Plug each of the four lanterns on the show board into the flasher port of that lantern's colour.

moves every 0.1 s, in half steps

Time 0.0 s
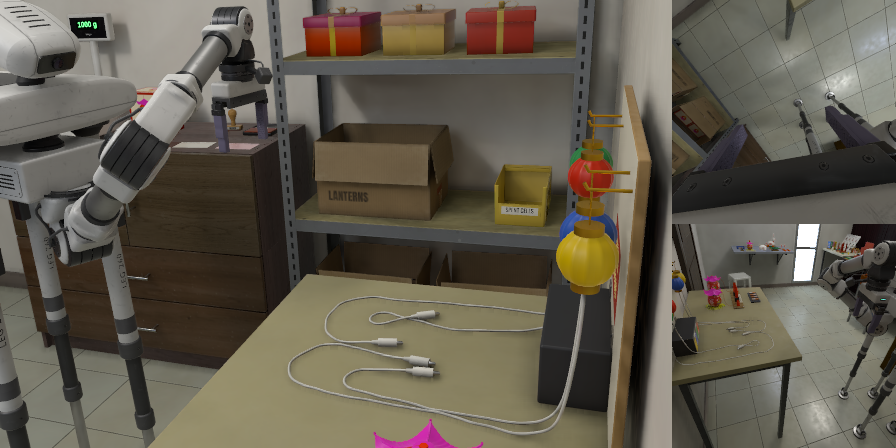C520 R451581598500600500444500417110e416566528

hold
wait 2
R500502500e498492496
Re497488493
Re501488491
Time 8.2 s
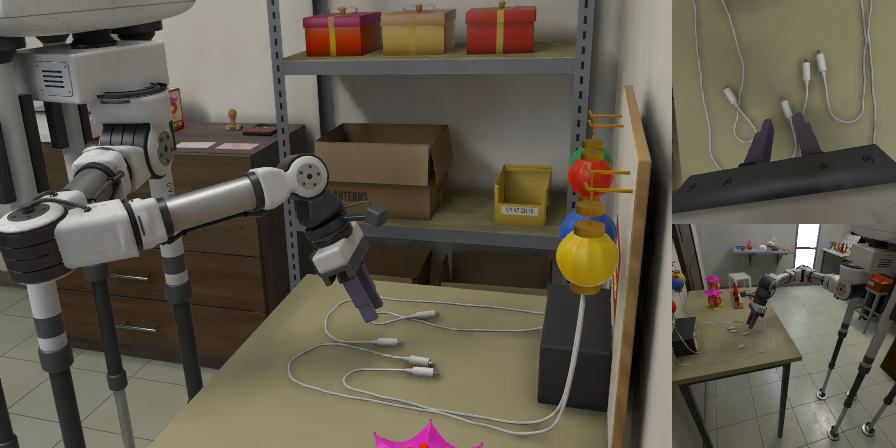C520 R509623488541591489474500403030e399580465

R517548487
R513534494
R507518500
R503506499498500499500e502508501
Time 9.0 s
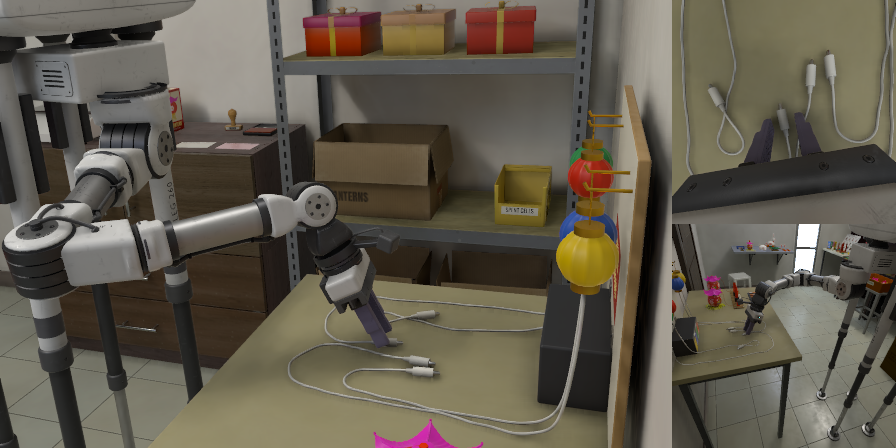C520 R512633485542590492482500402030e400585466

R500500500499498497491
R500504500499498490500
R502508501498498487500
R502508501500498488500
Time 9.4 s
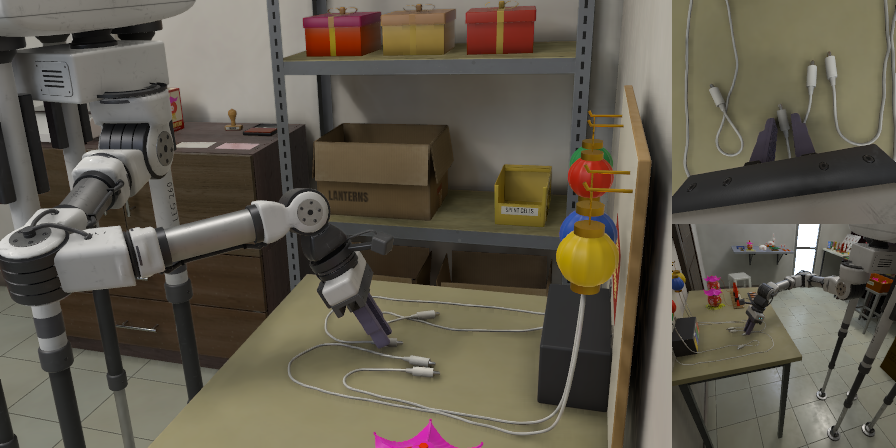C520 R512634485548588492483500401021e397587466

R502508501500498493500
R502510501
R503510499
R505510499
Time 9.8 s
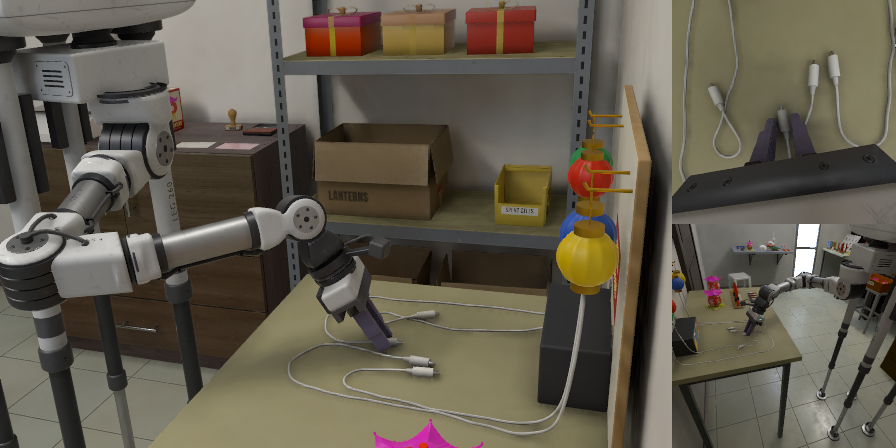C520 R512635485550586492484500401021e396589467

R500500500
hold
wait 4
R500500500500500500479
hold
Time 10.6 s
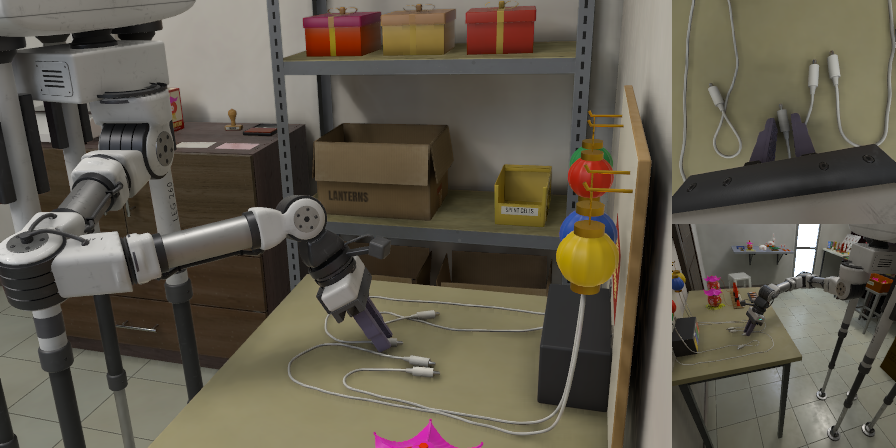C520 R512635485550586492484500401021e396589467

hold
hold
hold
hold
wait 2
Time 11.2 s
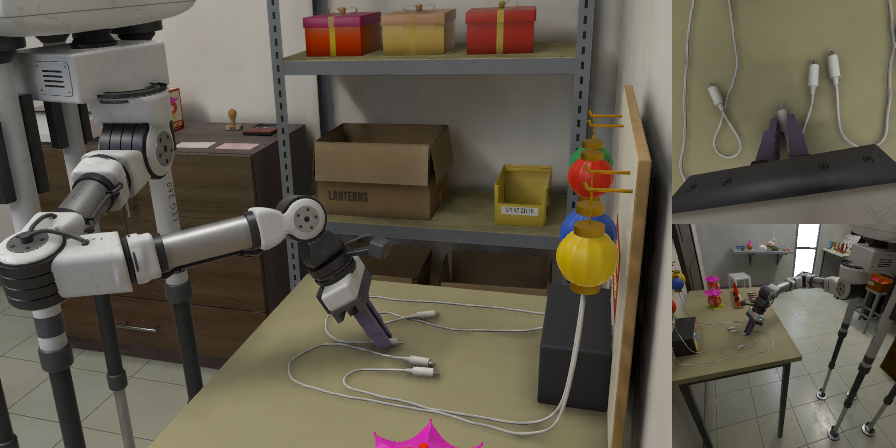C520 R512635485550586492484500401011e396589467

R511482493500502500500
R527462486
R550456474501506503500
R567466465501510505500
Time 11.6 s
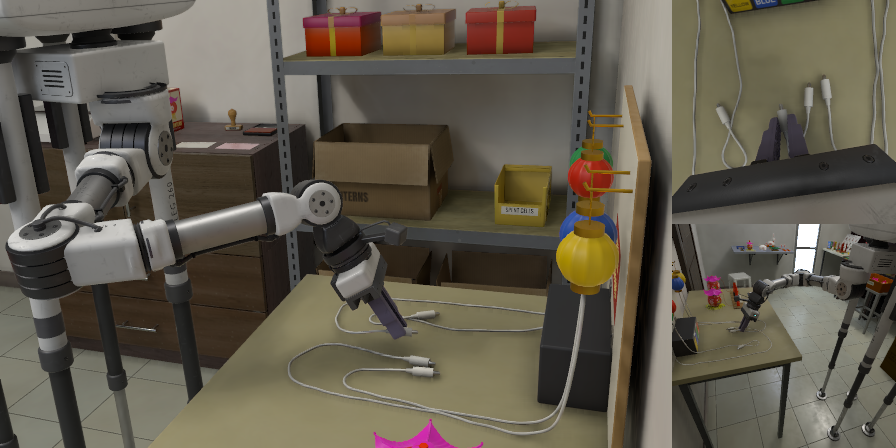C520 R520628481548587491481501402011e402585466

R580478459501512505500e589480495
R584486457500512504500
R587490456500512504500
R587492456500514504500
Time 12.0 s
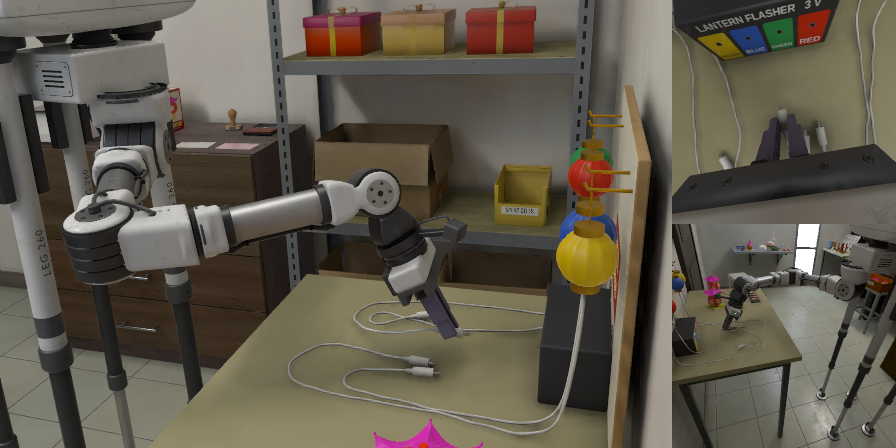C520 R537625473543589488472501404011e420580465

R583498458500512504500
R577502460500510504500
R562504470501508503500
R546504478
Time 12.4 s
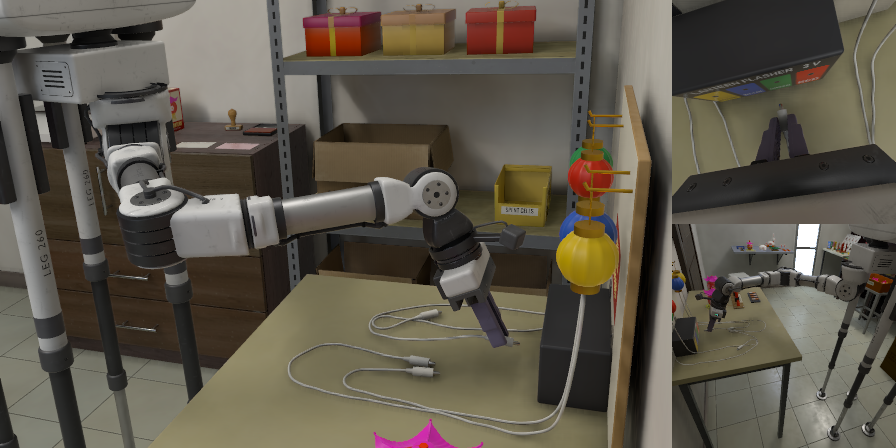C520 R552626466539591486466500406011e437577469

R523502488
R508500495498500499500
hold
R500502500
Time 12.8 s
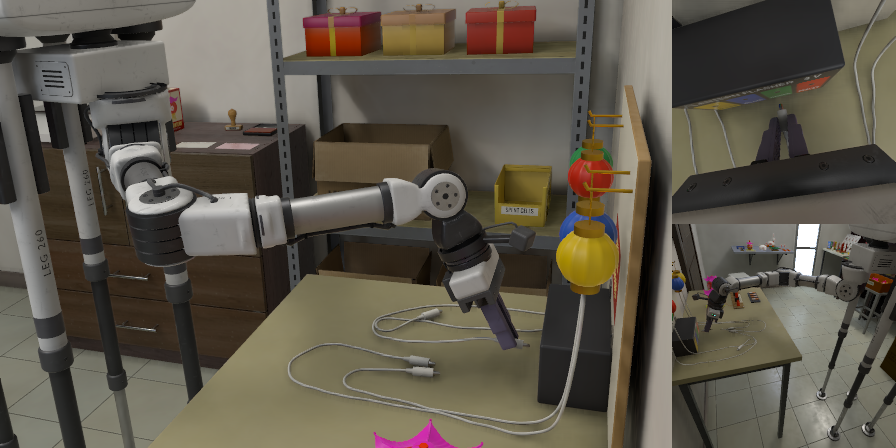C520 R554626464540590485466500406011e440577470

hold
hold
hold
R503498499499500497500
R509498496496500491500e494512499
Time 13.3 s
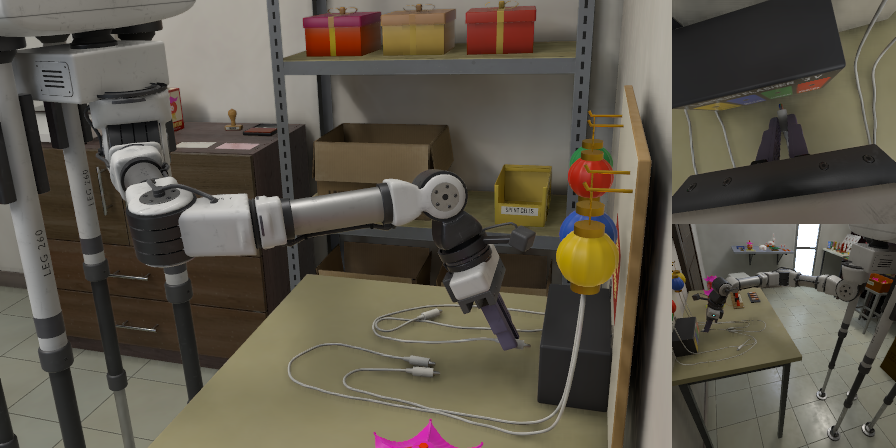C520 R554626464541590485466500406011e440577470

R512498495495502488500e489516498
R512498495495502488500
R513496494496500491500
R510500494
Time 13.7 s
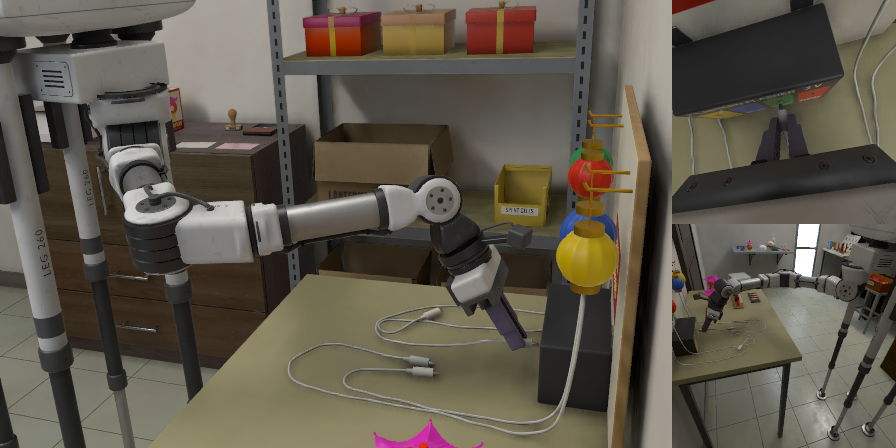C520 R557626463548586482465499406011e439580469

R510500494
R511500497
R511498497
R512500495
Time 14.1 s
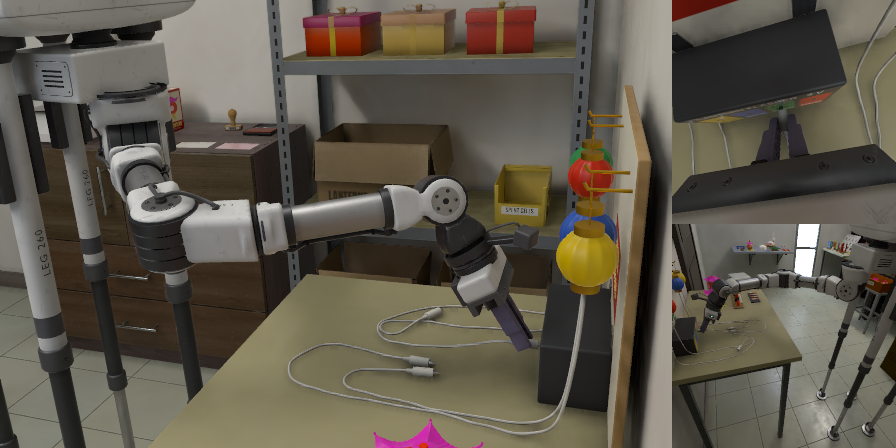C520 R558626463547586482465499406011e440579470

R513500494
R516500493
R518500492
R518500492
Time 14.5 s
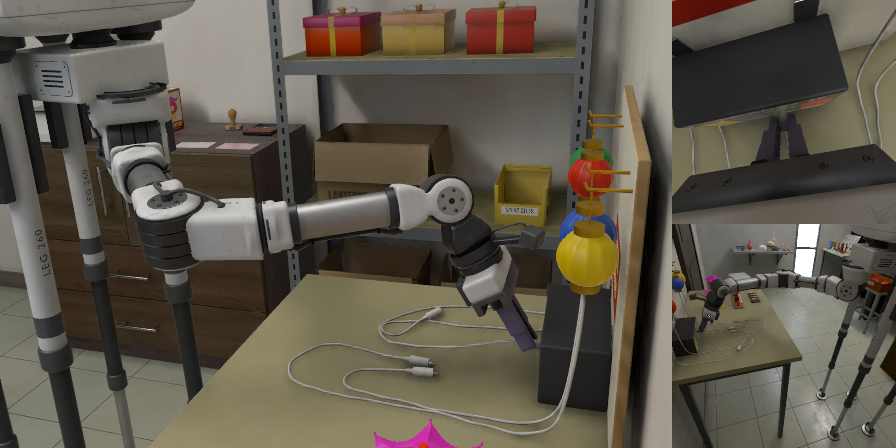C520 R560626462546587482465500406011e442579471

R517500491
hold
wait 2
R510500494
R504498498497500493519
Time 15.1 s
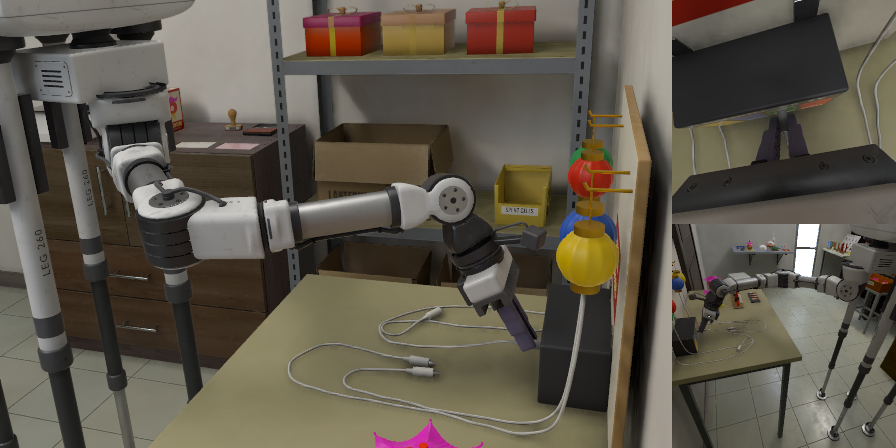C520 R560626462546587483465500406011e443579471

R503498499
hold
R504498498
hold
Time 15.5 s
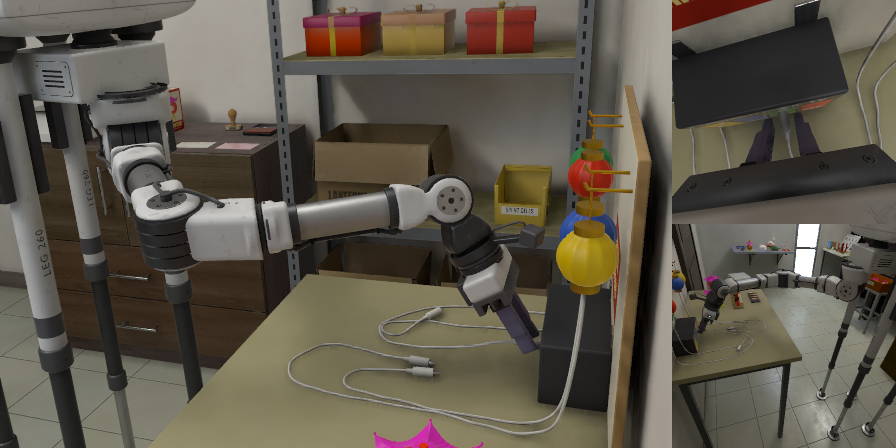C520 R560625462548586482465499406030e442579470

hold
hold
hold
R485480510
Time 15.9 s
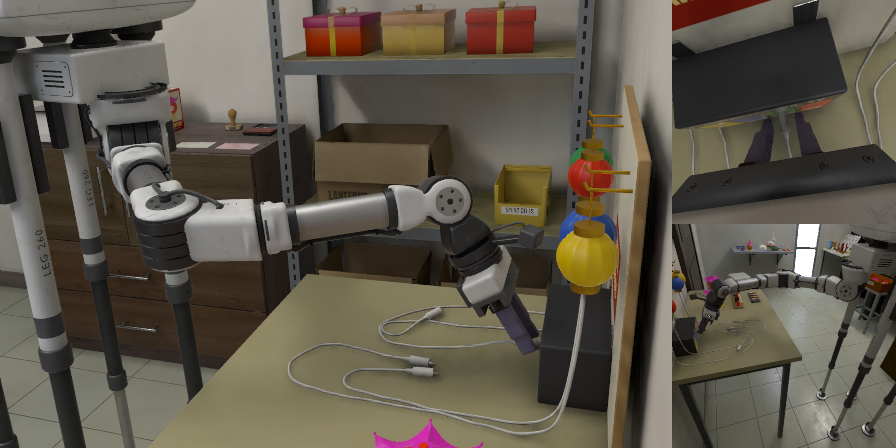C520 R560625462548586482465499406030e442579470

R465462523502496501500
R447460546501486503500
R437478567501476505500
R433496581500470507500e452504488
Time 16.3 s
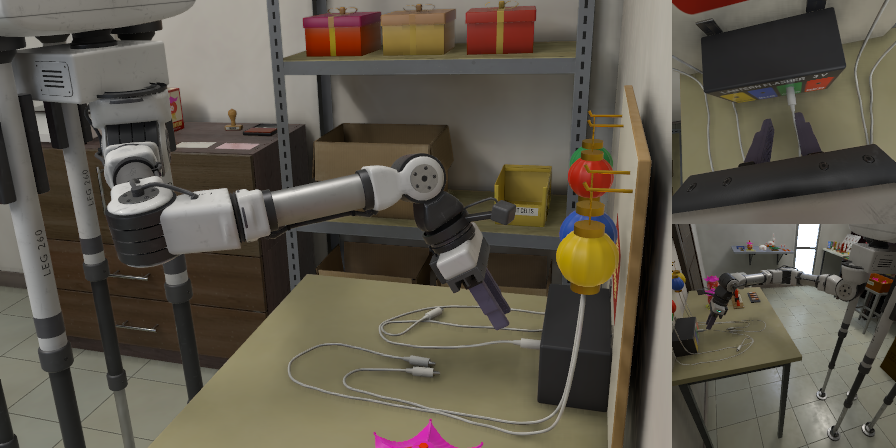C520 R552619469548586485471499404030e433576467

R433508586500470507500e452514490
R434514588502470508500
R434514588502470508500
R434514588502470508500
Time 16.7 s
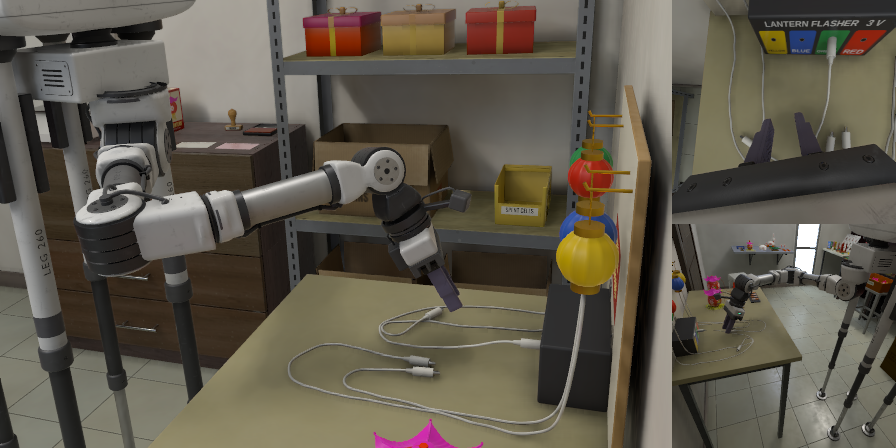C520 R538620487546589495492499400030e424578465

R436516585501470505500
R445514572501476505500
R458508554502484504500
R478504529501492503500
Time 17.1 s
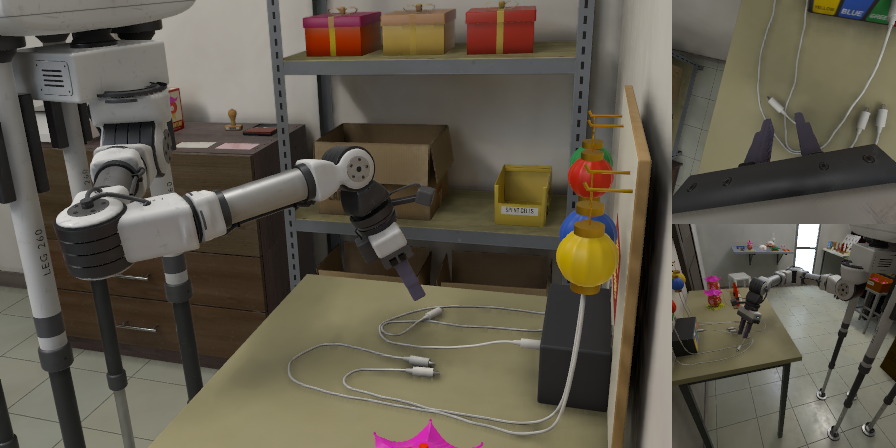C520 R525623504543590505512500401030e418578465

R492502509e496510500
Re502508501
hold
hold
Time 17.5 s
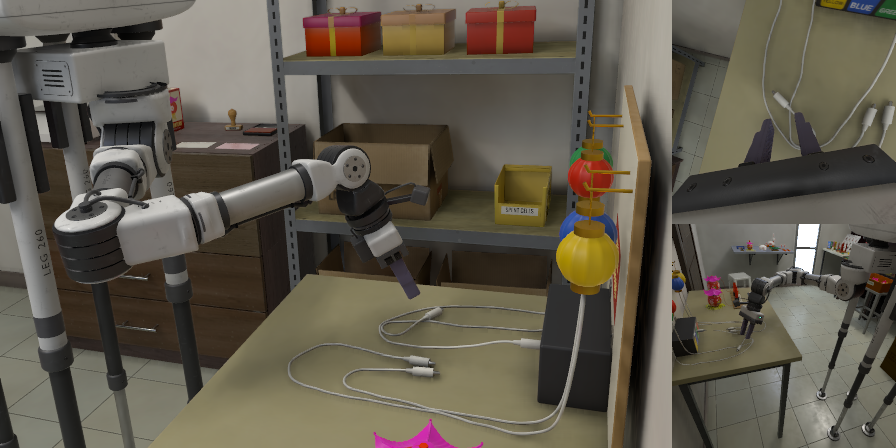C520 R524623505542591505513500401030e418579465

hold
R518516501500488500497
R534532502500476500500
R541546506500472500500
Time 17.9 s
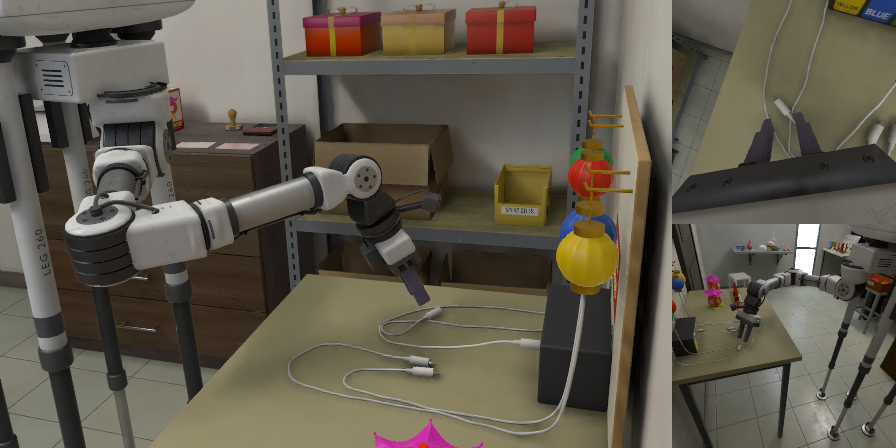C520 R529627505541591510524500403030e421581465

R535550507500476500500
R524542507501486498500
R514532504
R508516502
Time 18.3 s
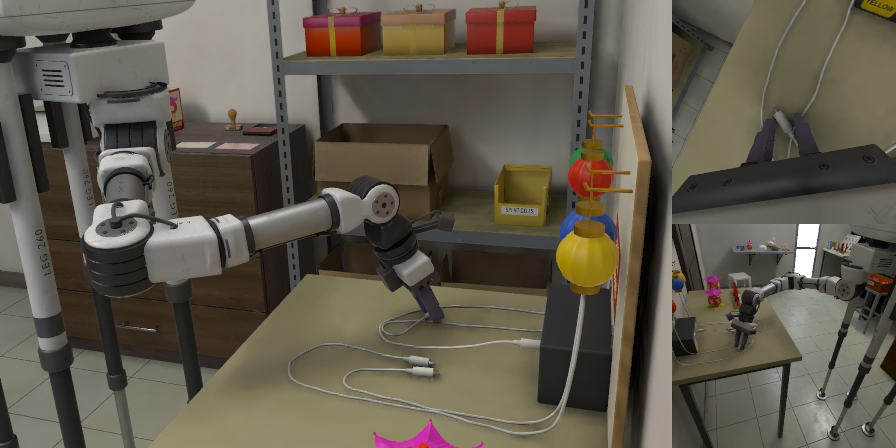C520 R533635506540590514532500405027e425585467

hold
R502506501499500502473
hold
hold
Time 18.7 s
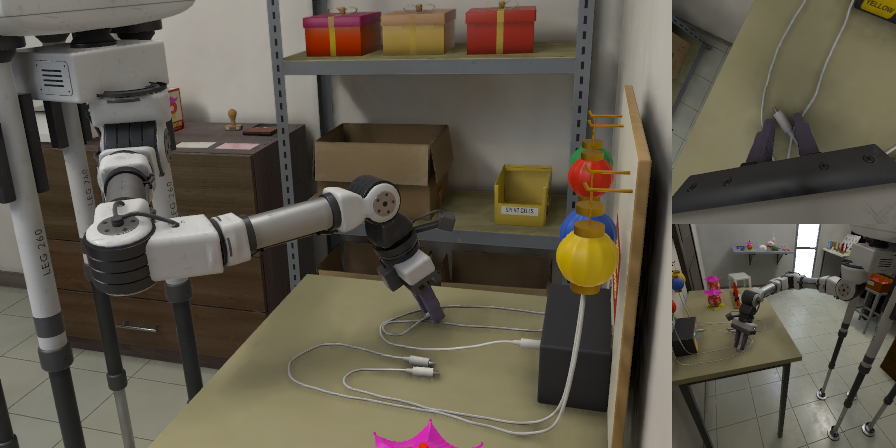C520 R533635507540591513532499405027e426585467

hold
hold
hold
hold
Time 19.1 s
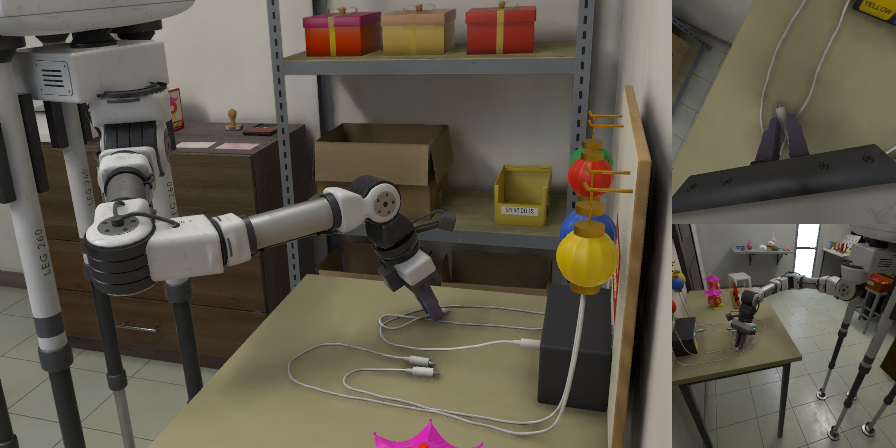C520 R534635506540591513532499405012e426585467

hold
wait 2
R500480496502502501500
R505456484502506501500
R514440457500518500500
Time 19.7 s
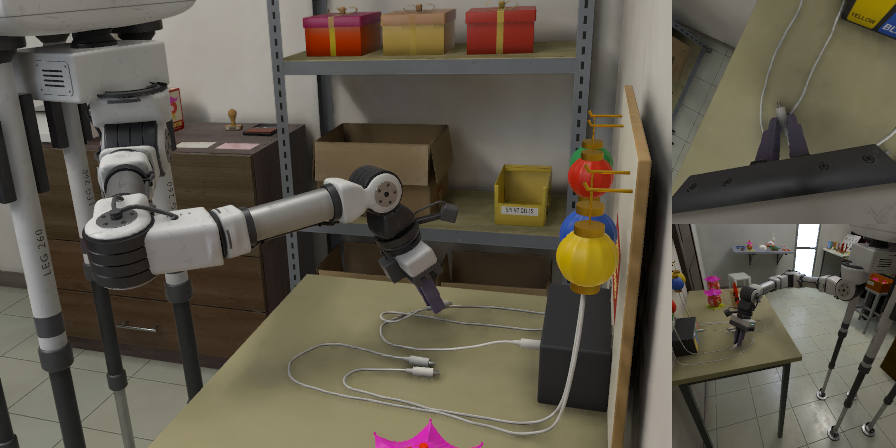C520 R535629504540591512529500404013e426583466

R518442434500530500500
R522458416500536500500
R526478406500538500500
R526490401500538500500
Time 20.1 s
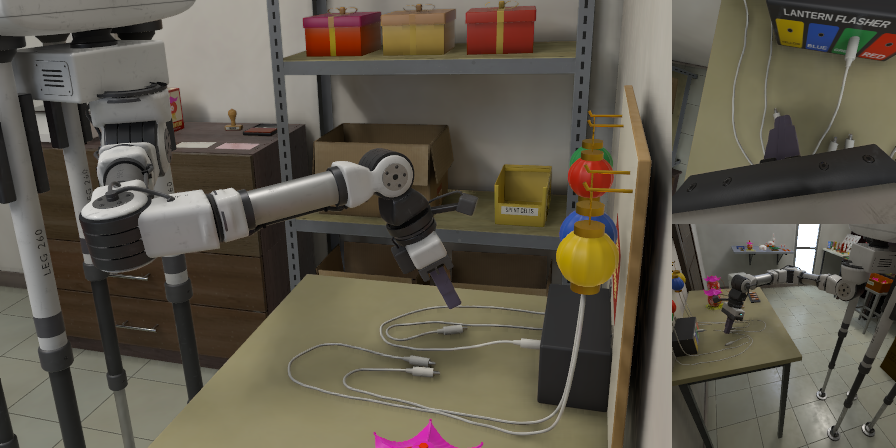C520 R539622489542591503507500400000e426577466

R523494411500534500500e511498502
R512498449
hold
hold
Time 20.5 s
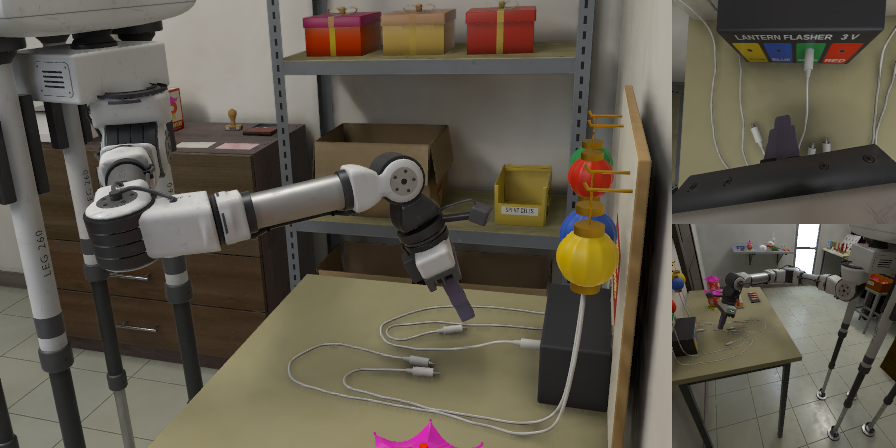C520 R541621477542591497492500400000e428577466

R484504523500492500530
R471508545500484500500
R465508556498482499500
R468508551498484499500
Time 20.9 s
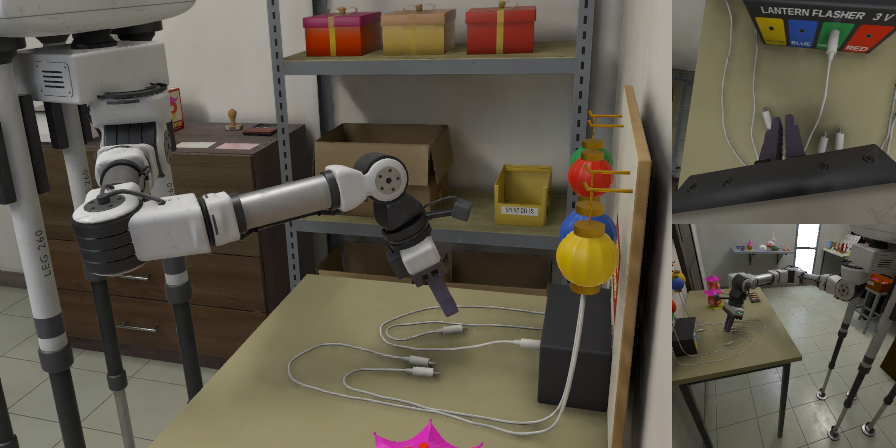C520 R537622484542591500501500400006e424577465

R479506532500490500500
hold
hold
hold
hold
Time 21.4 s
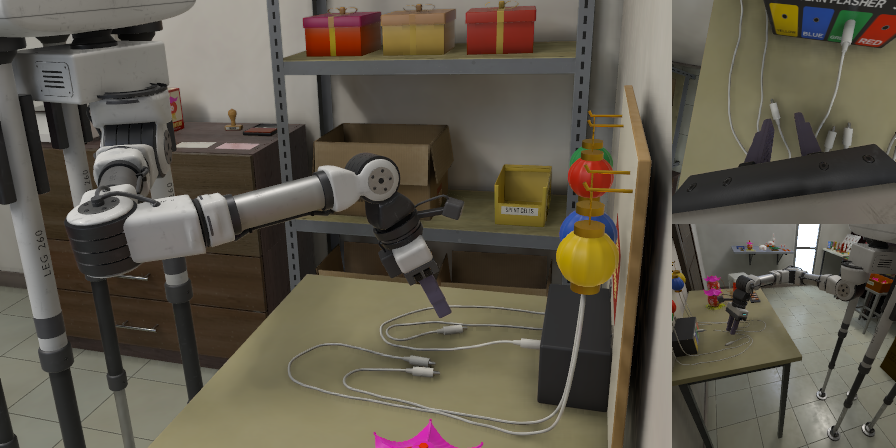C520 R534623488542591502505500400030e422578465

R502516513500496500492
R506534525500492500500
R512548523500492500500
R517550515500494500500
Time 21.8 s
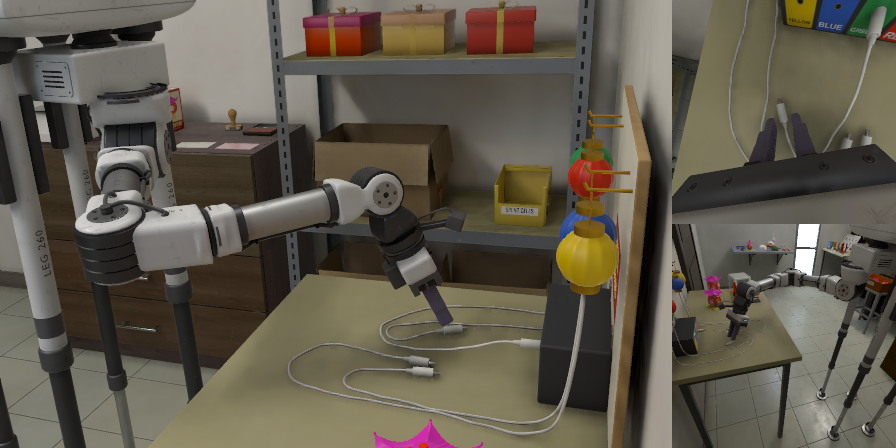C520 R536630492542591504510500400022e424581466

R516542507
R514528504
R506514501
hold
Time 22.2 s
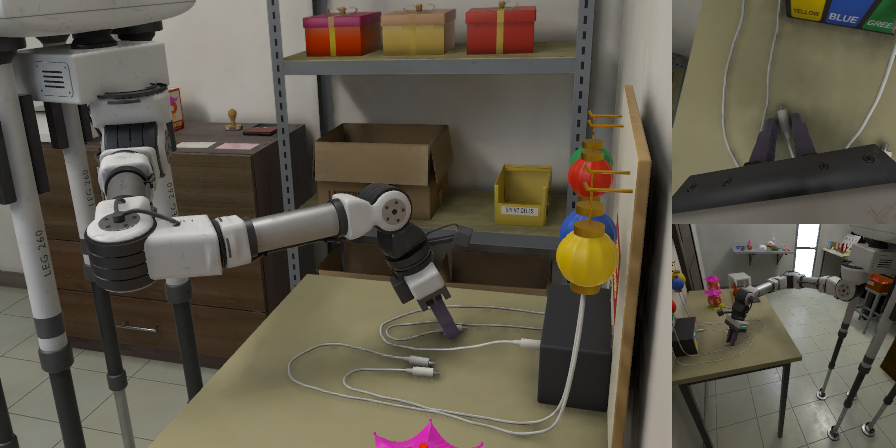C520 R538636493542591504511500401022e426584467

hold
R498500499500500500478
hold
hold
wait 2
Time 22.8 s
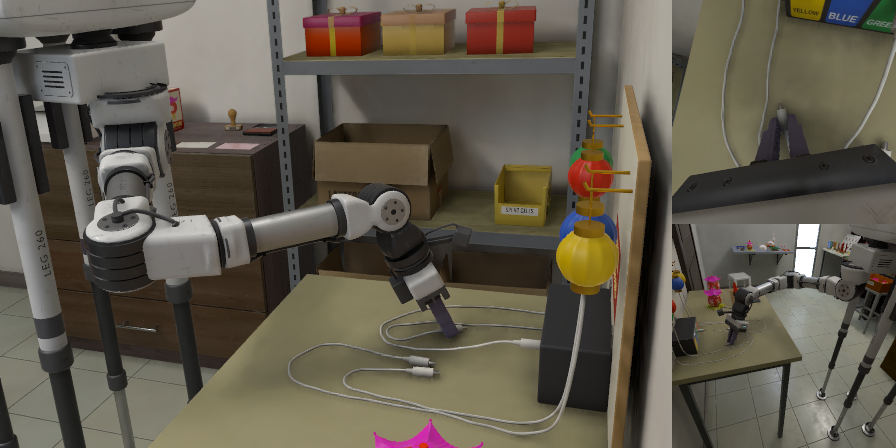C520 R538636493542591504511500401012e426584466

hold
hold
hold
R504472489500504500500e503494499
R508446475500510500500
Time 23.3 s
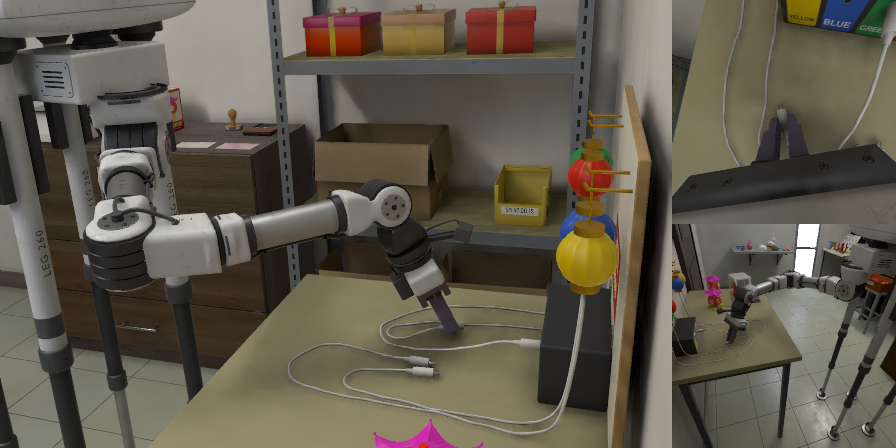C520 R538632491542591503509500400011e426583466

R514436445500522500500
R520444419500532500500
R524462398500536500500
R526480390500536500500
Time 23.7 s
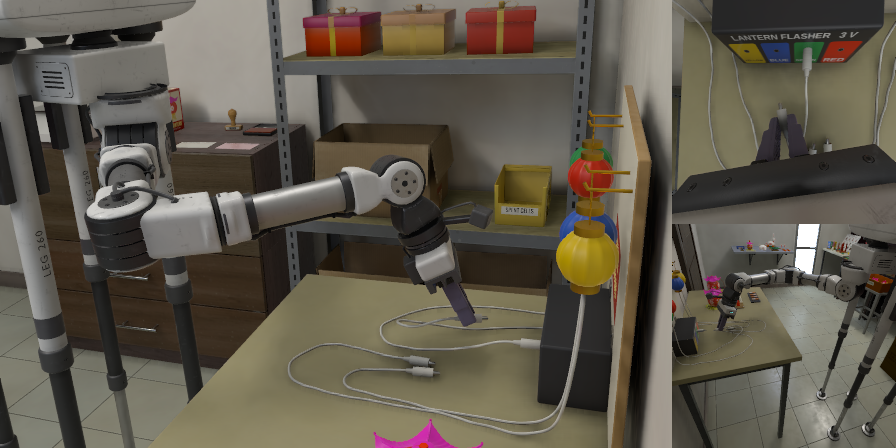C520 R542622473542591494486500401011e428577466

R532498391500536500500
R538512401498534499500
R537522426498524499500
R530524450498514499500
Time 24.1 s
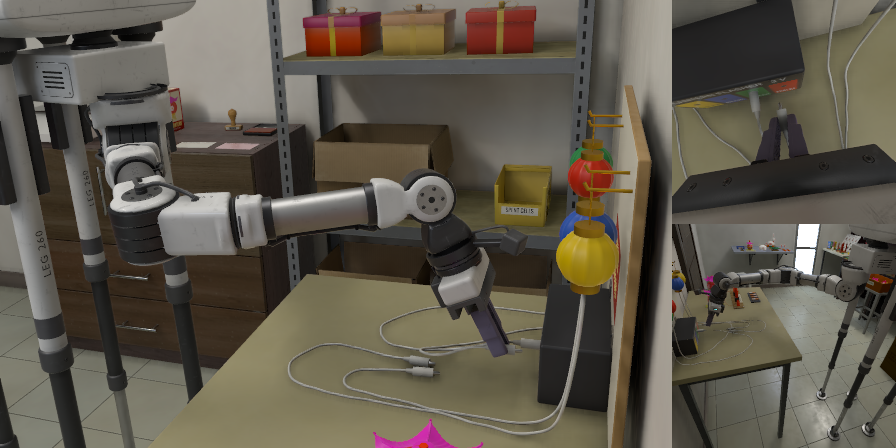C520 R549624455540591486466500406011e435576468

R518516474
R507506492
hold
hold
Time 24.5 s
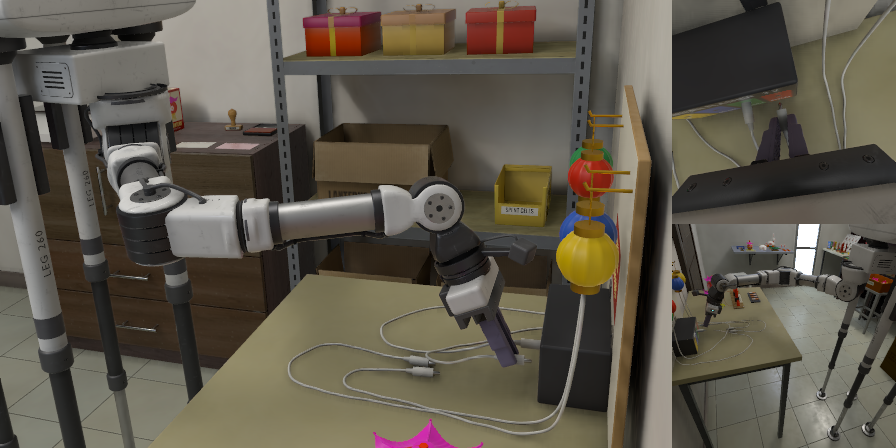C520 R551626453540591485465500406011e437576469

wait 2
R504500500
R510498499
R513498498
R513500498
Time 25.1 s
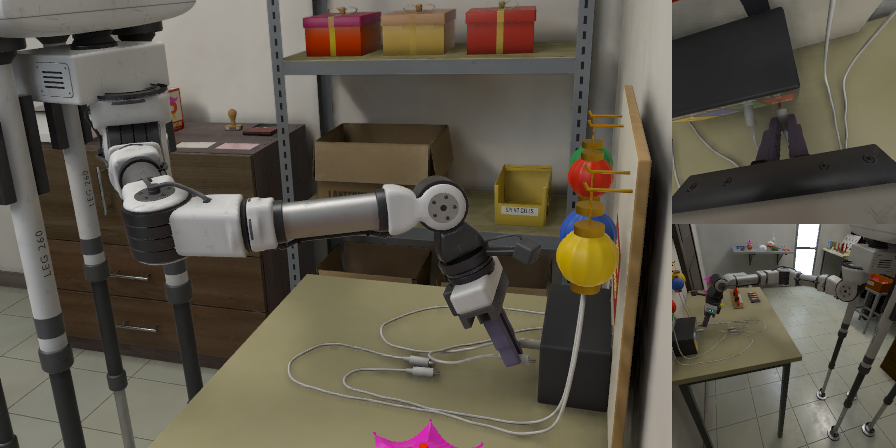C520 R552626453540591485465500406011e439576469

R512500495
R510500494
R510498494
R514498497
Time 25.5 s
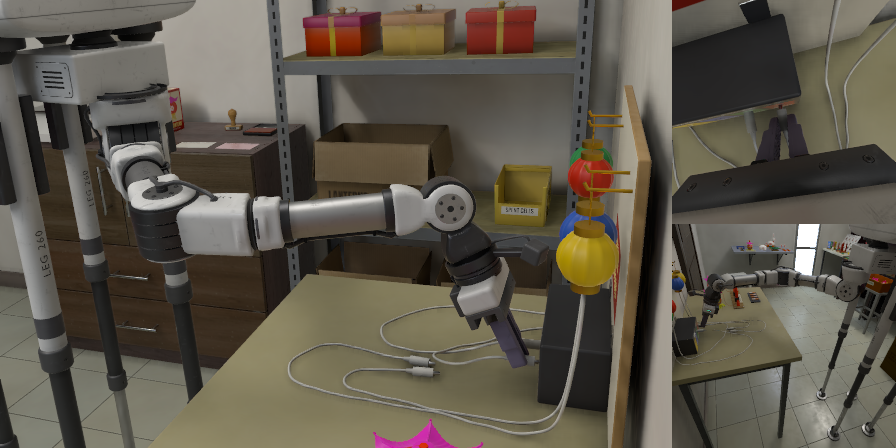C520 R554626452539591485465500406011e441576470

R515498495
R517498494
R520498493
R519498495
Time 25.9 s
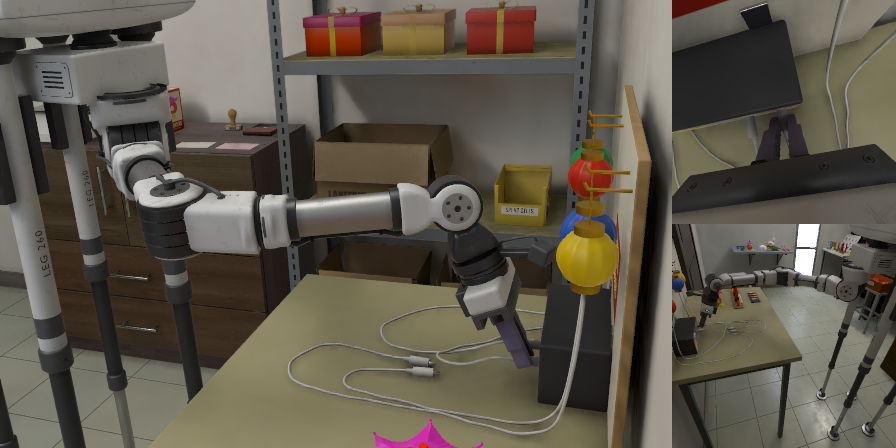C520 R555626452538591486465500406011e444576471

R517498494
hold
hold
R511498497
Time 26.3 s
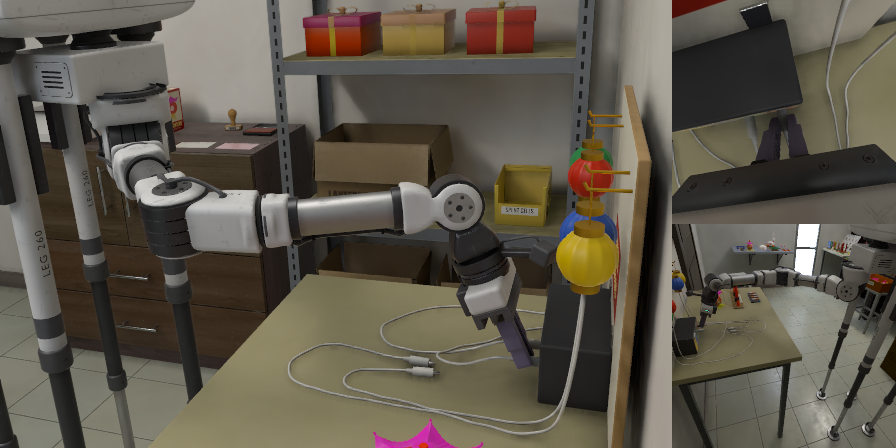C520 R555626452537592486465500406011e444575471

R505498499497500493519
R504498498
hold
hold
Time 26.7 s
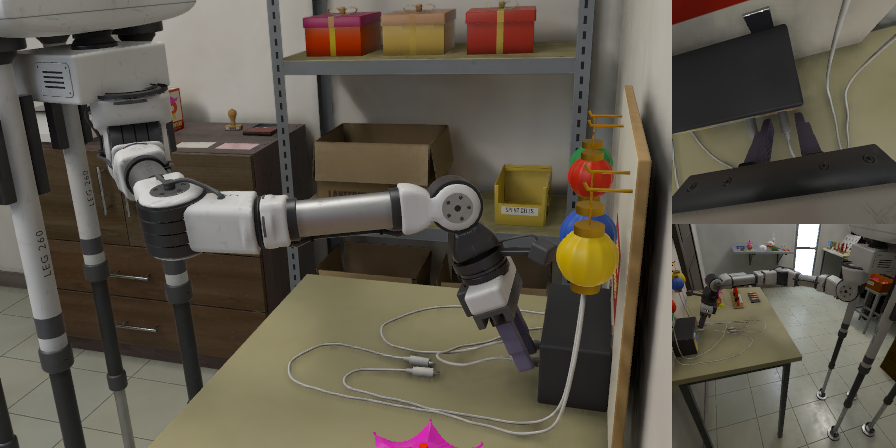C520 R556625452539591485465500406030e443576471

hold
hold
hold
R483478509e481498493
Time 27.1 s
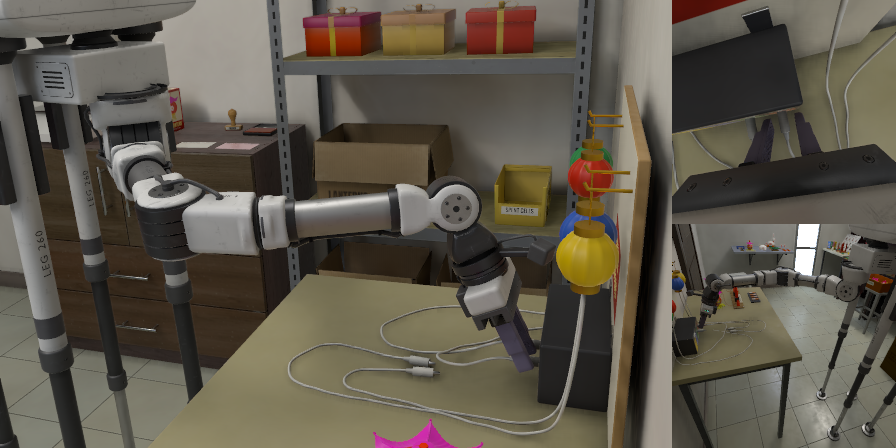C520 R556626451540591485465500406030e443576470

R464460518
R438462530500504500500
R418480544502506501500
R407500552502506501500
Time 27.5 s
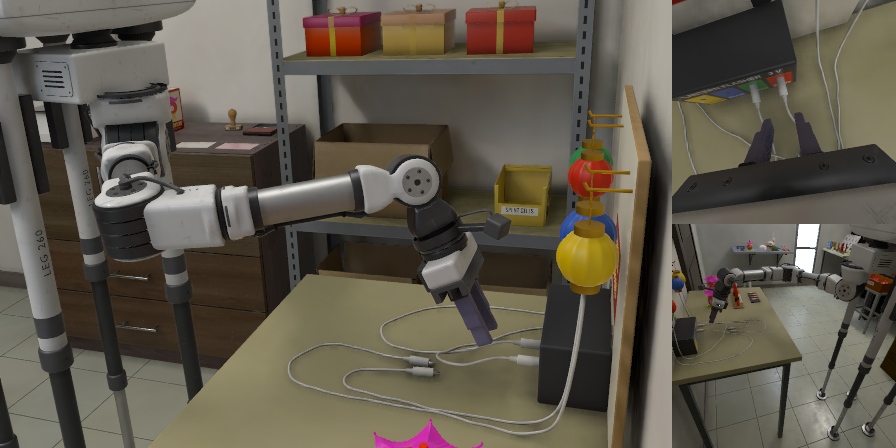C520 R542619459540590484462500407030e431574467

R406512553502506501500
R406518556502506501500e417516490
R410520554502506501500e426520496
R424516546502506501500
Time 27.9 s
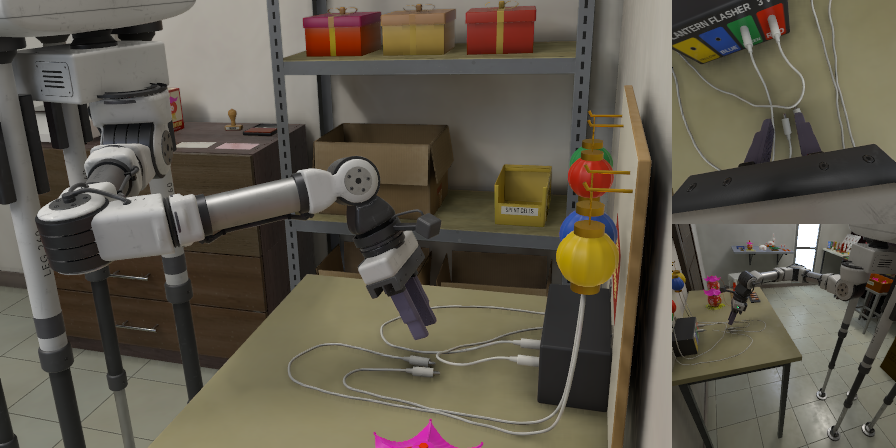C520 R523622470539590482458500409030e413576464

R440512534
R467508520
hold
R500502500
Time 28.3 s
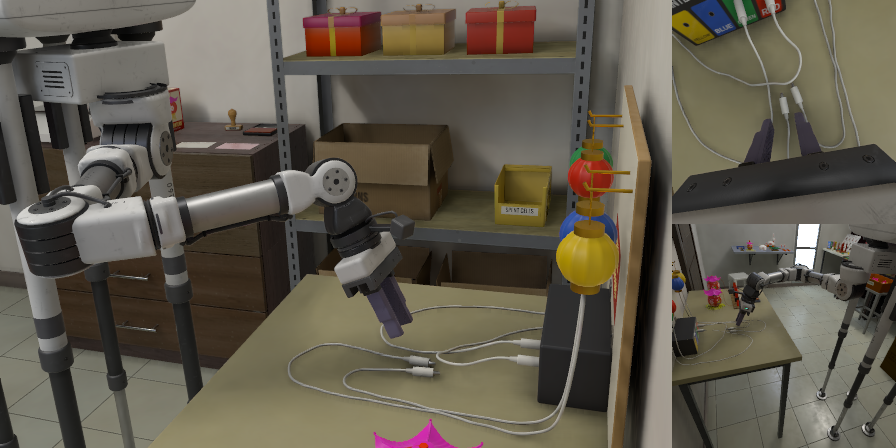C520 R517623473539590482457500410030e407577464

hold
hold
R507518497500502500492
R516538493
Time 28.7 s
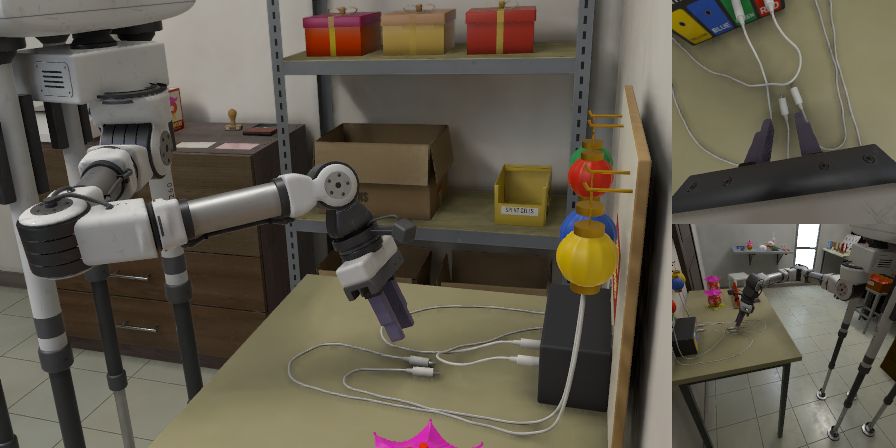C520 R518626473538591482457501410030e407577464

R521550492
R521548492
R517538491
R510528494
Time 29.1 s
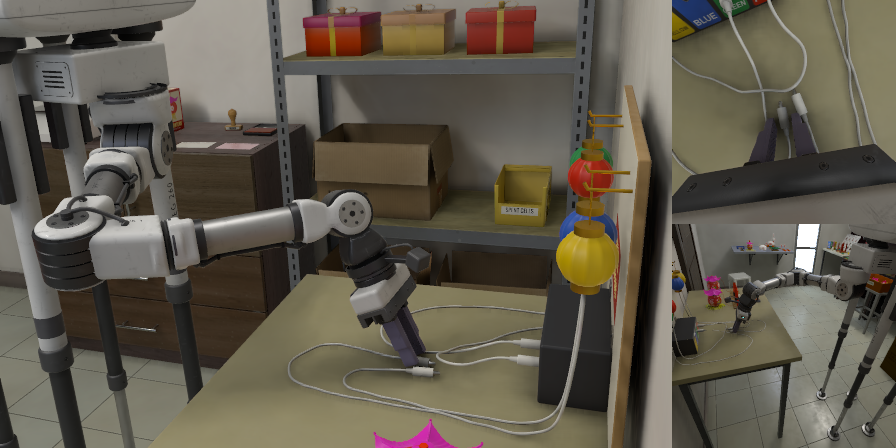C520 R522635471538591482457500410022e411582465

R505514499
hold
hold
R500504500500500500478
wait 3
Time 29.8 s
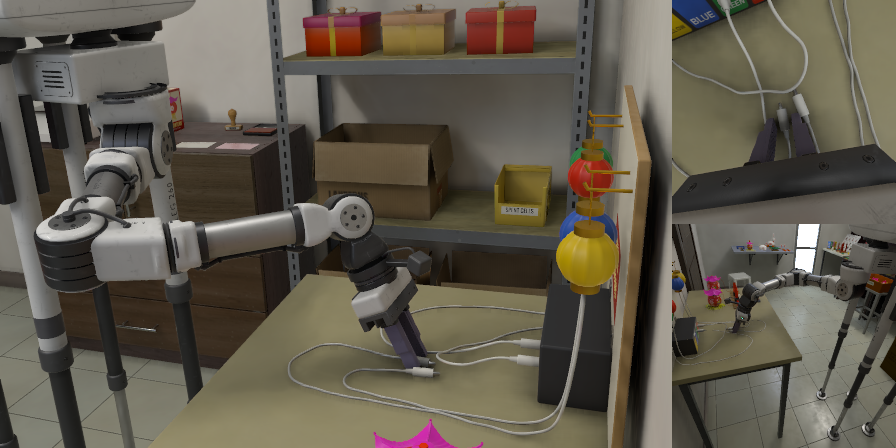C520 R522635471538590481457500410022e411582465

hold
hold
hold
hold
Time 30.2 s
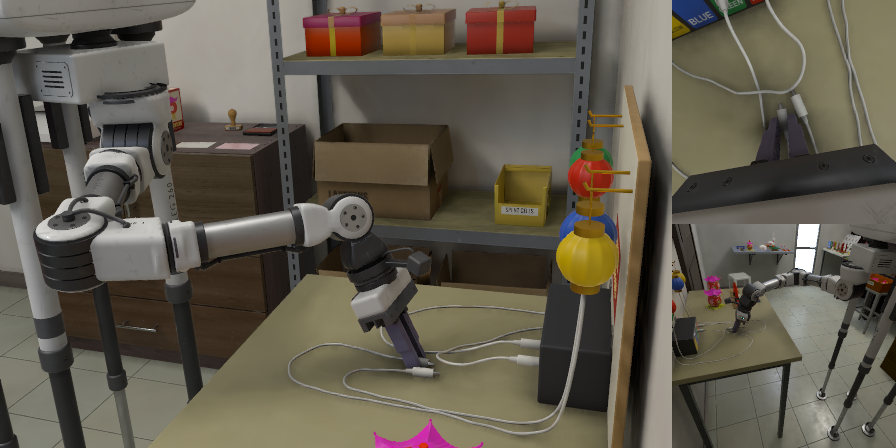C520 R522635471538590481456500410012e411582465

R510480506
R522456511e520482498
R539440516500496500500e542474499
R556442524500494500500e563470503
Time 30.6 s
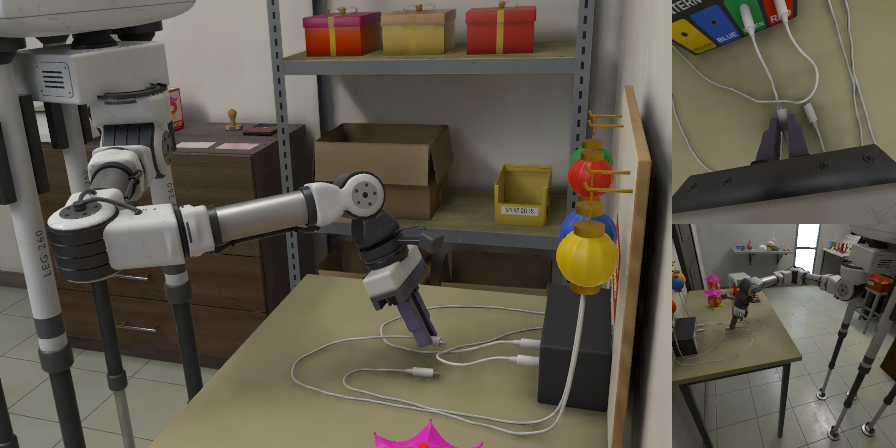C520 R528626473539591482458500409012e416579465

R574458532500494500500e579474508
R584476538500494500500e585486513
R589488541500494500500
R590494540500494500500
